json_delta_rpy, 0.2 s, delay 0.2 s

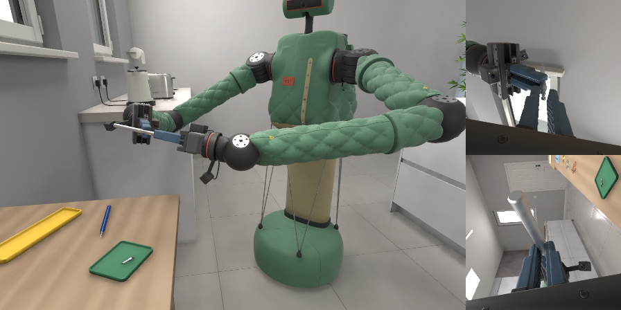R 950 -65 195, 49 87 -3, 13 -10 -99, 9. L 942 -19 190, 35 -93 14, 89 37 27, 12. Camera 1354 505 348, -77 -56 -31, -59 81 -1

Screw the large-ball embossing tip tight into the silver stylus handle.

{"right": {"grip": 0.00}, "left": {"position": {"x": -0.1, "y": 0.4, "z": -0.1}, "rotation": {"roll": -9.2, "pitch": 21.3, "yaw": -5.0}}}
